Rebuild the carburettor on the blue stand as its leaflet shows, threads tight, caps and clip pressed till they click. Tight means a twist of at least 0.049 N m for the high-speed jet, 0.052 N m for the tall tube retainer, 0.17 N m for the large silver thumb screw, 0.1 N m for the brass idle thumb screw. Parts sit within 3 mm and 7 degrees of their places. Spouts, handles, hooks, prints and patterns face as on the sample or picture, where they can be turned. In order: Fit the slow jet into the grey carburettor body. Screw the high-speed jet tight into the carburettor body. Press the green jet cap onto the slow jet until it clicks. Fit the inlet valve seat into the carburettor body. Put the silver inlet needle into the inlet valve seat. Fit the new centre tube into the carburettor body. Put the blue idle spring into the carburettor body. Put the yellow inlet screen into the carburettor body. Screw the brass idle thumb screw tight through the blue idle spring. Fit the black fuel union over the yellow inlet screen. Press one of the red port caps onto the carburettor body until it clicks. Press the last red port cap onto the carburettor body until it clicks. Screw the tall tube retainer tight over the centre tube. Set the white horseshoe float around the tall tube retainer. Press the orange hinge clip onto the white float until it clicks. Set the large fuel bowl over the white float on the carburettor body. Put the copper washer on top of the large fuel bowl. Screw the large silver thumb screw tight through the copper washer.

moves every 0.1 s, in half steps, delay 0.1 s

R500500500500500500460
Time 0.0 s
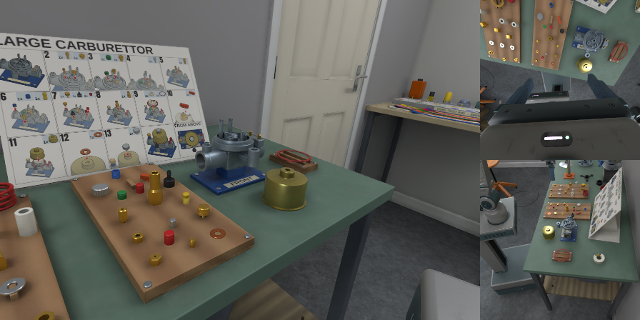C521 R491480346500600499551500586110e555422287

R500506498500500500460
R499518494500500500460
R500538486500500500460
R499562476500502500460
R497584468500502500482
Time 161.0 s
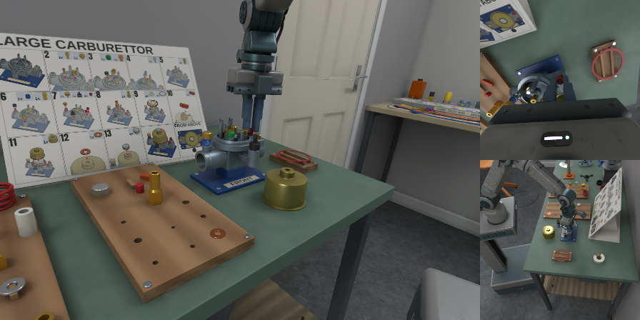C521 R508541398500600500590501544012e533442324

R500526500
R500530500
R500534500
R500538500
R500540500
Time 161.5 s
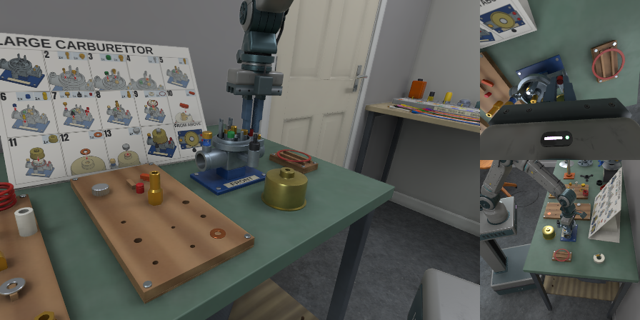C521 R508541398499600500590501544012e533443325

hold
R498504502
hold
R500504502500500500500
hold
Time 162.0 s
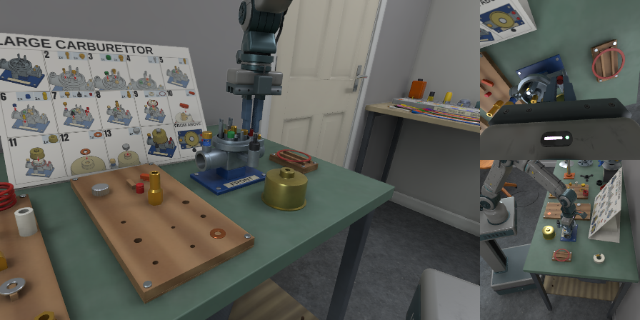C521 R508541398500600499590501544012e533443325

hold
hold
R500500500500500500500
hold
hold
hold
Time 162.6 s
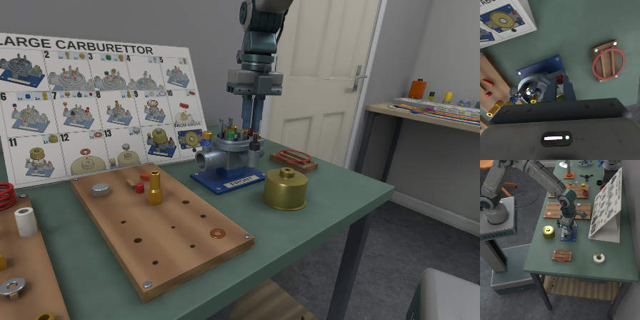C521 R508541398499600499590501544012e533443324

R500500500500500500510
R500500500500500500506
hold
hold
R500498500
R500488500
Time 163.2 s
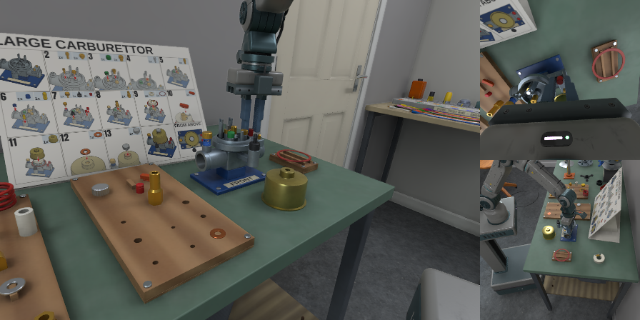C521 R508541398499600499590501544018e533442324

R498472498
R491450491502496500500
R477438477502492500506
R453444456500486500500
R431460439498480498500
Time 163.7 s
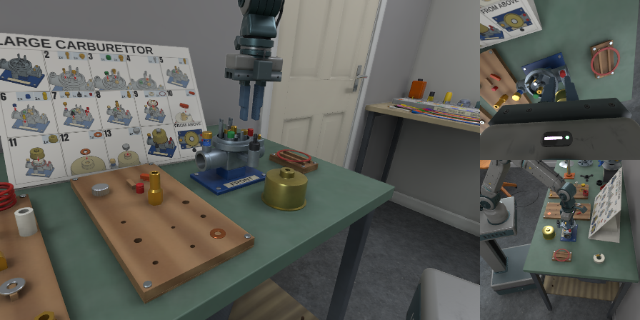C521 R506532396499600500589501546024e535439320

R419482431500476498500
R417500427500476500500
R417514427500474500500
R417526427500474500500
R417536429500472500500
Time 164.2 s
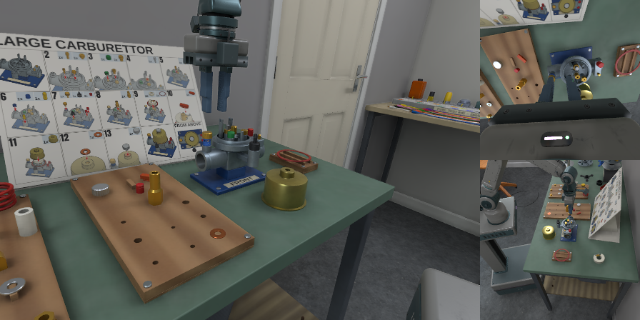C521 R487528379500600500578500563024e531436311

R424542432498474500500
R428550435498476500500
R433556441500480500500
R444560449500484500500
R456558464500488502500
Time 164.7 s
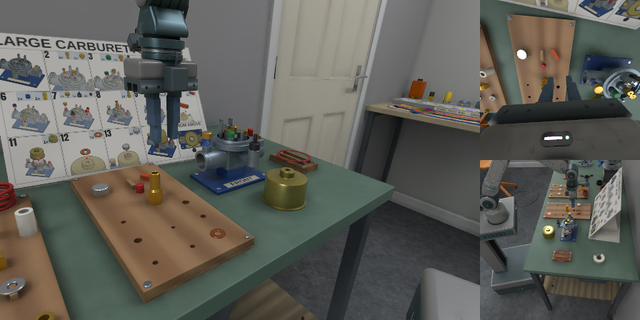C521 R467540361501600499562500578024e522439308

R472552476500492502500
R484542484500494500500
R491532491500496500500
R496522499
R500514500
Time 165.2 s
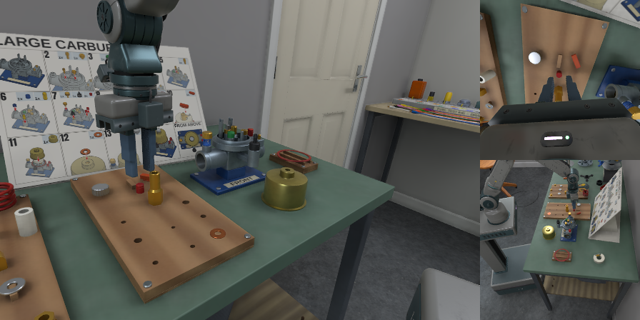C521 R460552355501600499556500583024e516444309

R500506500
hold
hold
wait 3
R500506500
R500514500
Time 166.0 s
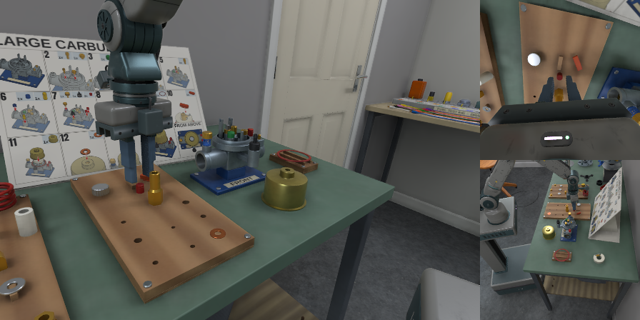C521 R460554355500600499556500583024e515444309

R500520500
R500520500
R500514500
R500508500
hold
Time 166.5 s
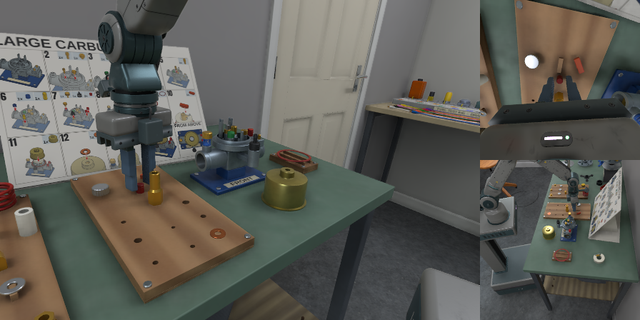C521 R460558355500600499556500583024e514446310

hold
R500500500500500500476
hold
hold
hold
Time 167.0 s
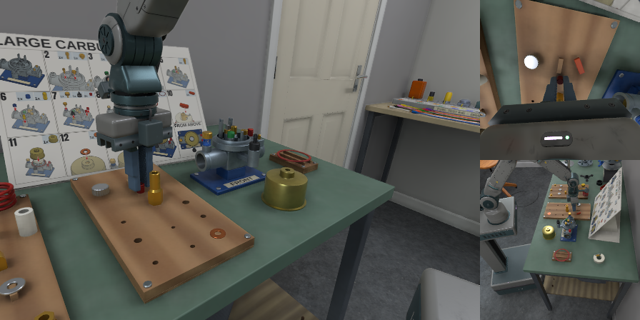C521 R460558355500600499556500583012e514446310

R500498500
R500488500
R500474500
R507450503
R516432510
R534418524
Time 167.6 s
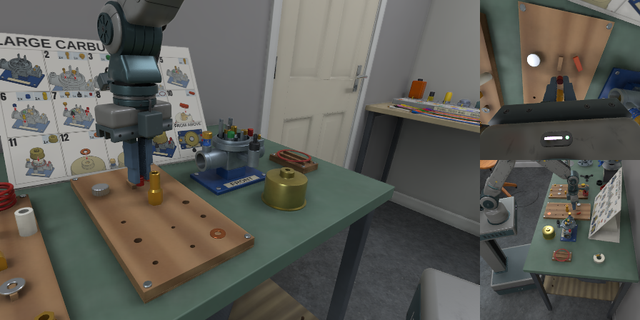C521 R460553355500600499556500583012e516444309

R549416535
R565426547
R576440554
R585454559
R587464560
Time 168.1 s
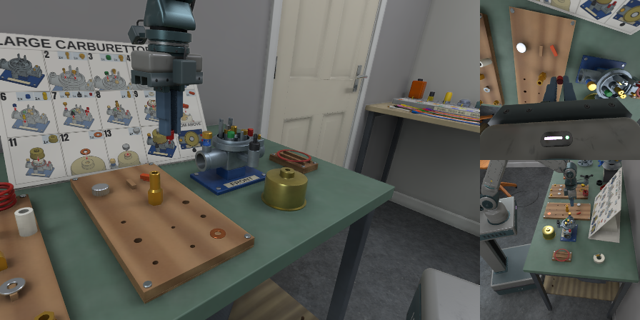C521 R473534365500600499556501583012e528436308

R590476562
R592488562
R590498564
R588504562
R577514556
